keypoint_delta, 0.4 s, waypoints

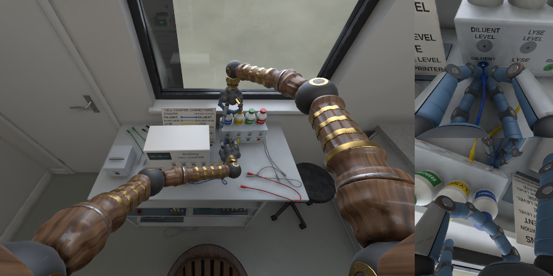R 133 684 773, 1 100 2, -91 0 43, 0, tips 0 -9 155, 127 0 172, 0 5 154, -116 0 177. L 133 871 678, 0 39 92, 67 -69 29, 9, tips 0 15 179, 15 -2 179, -1 -13 178, -14 0 178. Base. Head 0 50. Camera 1744, 0 77 64, 100 0 0

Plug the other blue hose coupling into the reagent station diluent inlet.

R498516501500499498500499498t500511495i502500499m500484488r501500500 L499501510494506497506493502t500467476i454502461m501545461r545500461 B500500500
